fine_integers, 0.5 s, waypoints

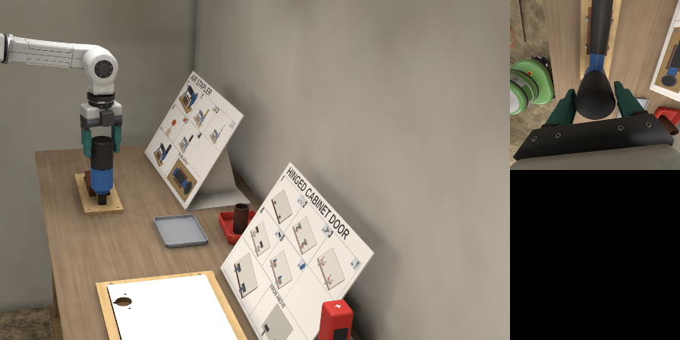R 752 289 170, 0 0 -100, 99 12 0, 69. Base. Camera 243 -1468 909, 44 81 -39, 89 -45 7
75214,28864,16994,20805,23511,-28,6858,0,0,0

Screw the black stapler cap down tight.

75217,28823,17023,5211,30965,41,6857,4,-13,-1
